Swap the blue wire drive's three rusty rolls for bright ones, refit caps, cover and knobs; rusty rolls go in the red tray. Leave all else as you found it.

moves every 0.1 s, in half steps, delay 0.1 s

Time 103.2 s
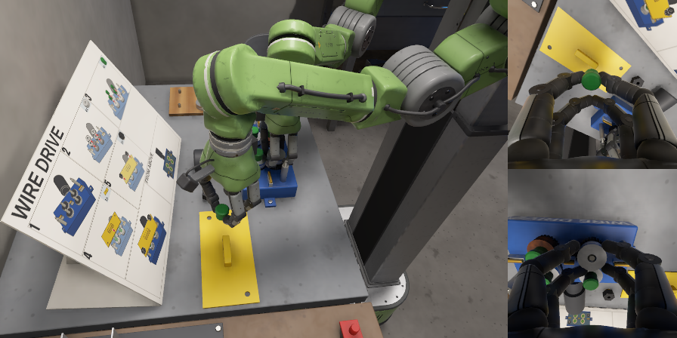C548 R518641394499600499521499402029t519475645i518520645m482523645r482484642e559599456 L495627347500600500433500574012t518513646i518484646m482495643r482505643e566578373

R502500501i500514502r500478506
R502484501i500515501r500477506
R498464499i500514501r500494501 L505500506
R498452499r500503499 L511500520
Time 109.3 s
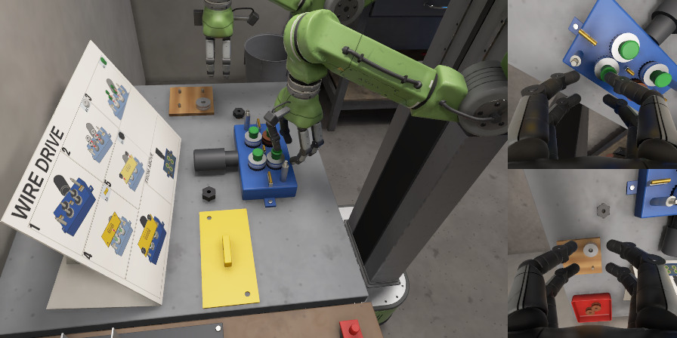C548 R483623452500600499506499400038t518473646i518527647m482527646r482473646e552588472 L525635393499600500433499574031t518522645i518475647m482476646r482524647e600585377

L507528497
L507526497t501504503
Lt501505504
L506512495t501506504
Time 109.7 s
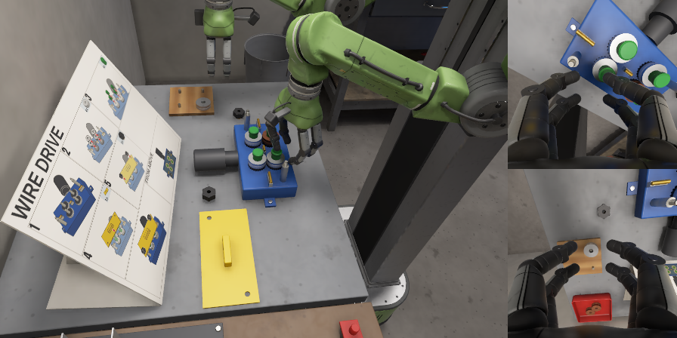C548 R483623452500600499506499400038t518473646i518527647m482527646r482473646e552588472 L525635393497600500433498574029t518521644i518475647m482476646r482524647e601586377

L506500495t501508504
L505492496t500507503
L502482501498502496500
L497470515500508497500t500502501
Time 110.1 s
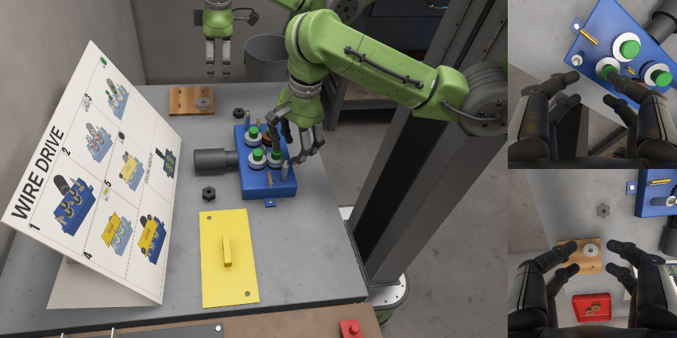C548 R483624452500600500506500400038t518473646i518527647m482527646r482473646e552588472 L526634393499600500433500574036t519527648i518475647m482476646r482524647e601585377

L494464533501518498500t500498499
L487476560500536500500t500496498
L481494582500552500500
L481502579500558500500
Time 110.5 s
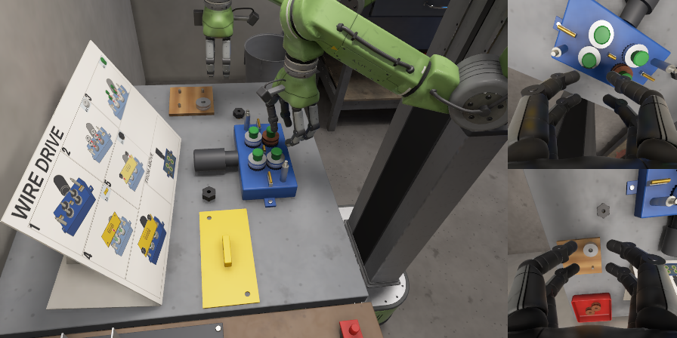C548 R483623452500600500506500400038t518473646i518527647m482527646r482473646e552588472 L523628402500600499449500586034t519525647i518475647m482476646r482524647e596583377

L483502562503556500500
L491500533503536500500
L500500510
L504500501
